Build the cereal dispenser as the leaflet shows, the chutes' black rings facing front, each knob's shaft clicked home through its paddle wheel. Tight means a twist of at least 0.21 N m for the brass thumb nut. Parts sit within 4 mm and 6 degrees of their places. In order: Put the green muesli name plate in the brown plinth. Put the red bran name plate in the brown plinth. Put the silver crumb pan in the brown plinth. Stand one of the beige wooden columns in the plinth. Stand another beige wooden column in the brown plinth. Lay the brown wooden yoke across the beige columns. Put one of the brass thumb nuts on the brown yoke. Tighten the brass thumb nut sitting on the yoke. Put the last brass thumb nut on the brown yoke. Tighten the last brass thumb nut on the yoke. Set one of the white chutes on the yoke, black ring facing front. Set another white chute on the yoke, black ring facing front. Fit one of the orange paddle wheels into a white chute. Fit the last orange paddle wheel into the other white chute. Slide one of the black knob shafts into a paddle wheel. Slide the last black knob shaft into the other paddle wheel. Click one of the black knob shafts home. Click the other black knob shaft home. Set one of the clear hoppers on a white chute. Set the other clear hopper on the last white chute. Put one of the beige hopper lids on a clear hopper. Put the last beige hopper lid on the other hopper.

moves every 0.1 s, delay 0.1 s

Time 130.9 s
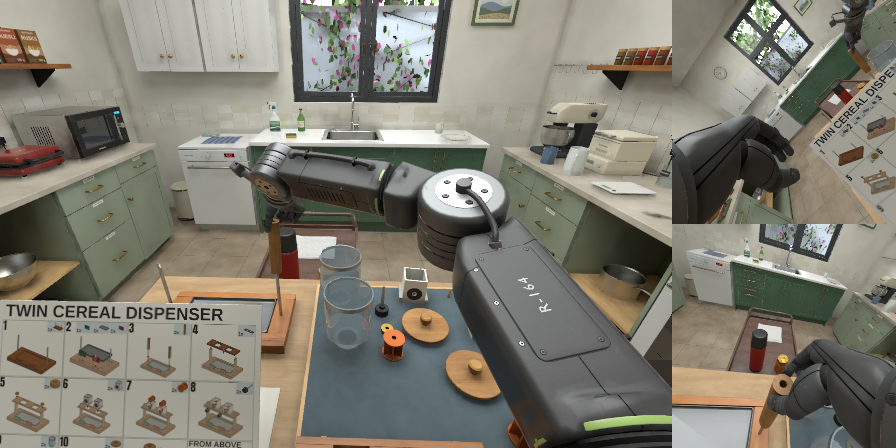C527 R466579398461591514542505590011t513521604i513553605m505538553r492535547l482535542e536540327 L366554303493593537492536407016t513475605i520447605m505446606r492466555l482467550e375549196 E472527

R500503495
hold
R501500498501500500500
hold
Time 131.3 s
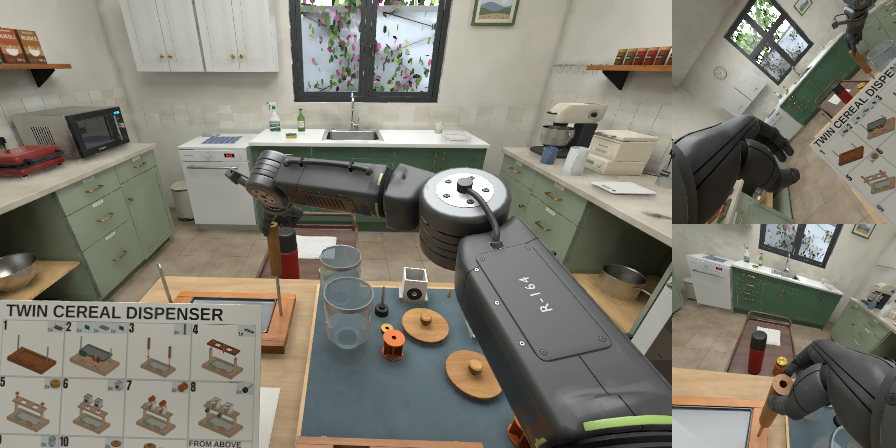C527 R465580397462591516542501591011t513521604i513553605m505538553r492535547l482535542e537540327 L366554303493593537492536407016t513475605i520447605m505446606r492466555l482467550e375549196 E472527

hold
hold
R502515499
R502530499e498511503
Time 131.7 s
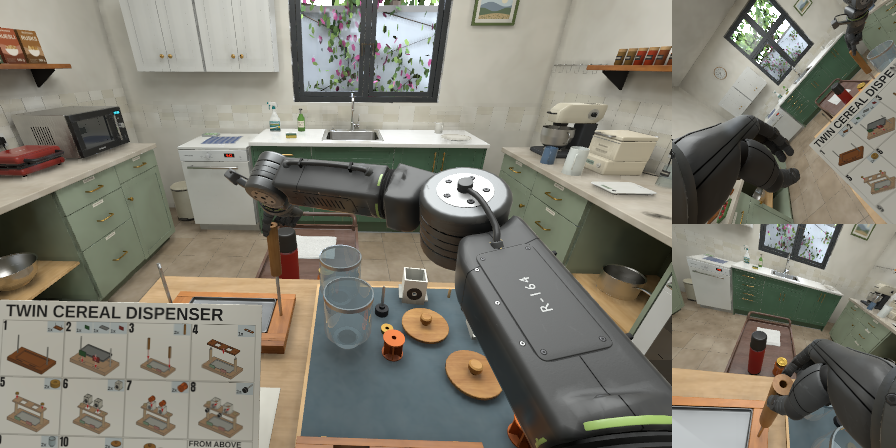C527 R465581397462591517542501591011t513521604i513553605m505538553r492535547l482535542e537540327 L366554303493593537492536407016t513475605i520447605m505446606r492466555l482467550e375549196 E472527

R502543499
R502546500
R502548499
R502548499
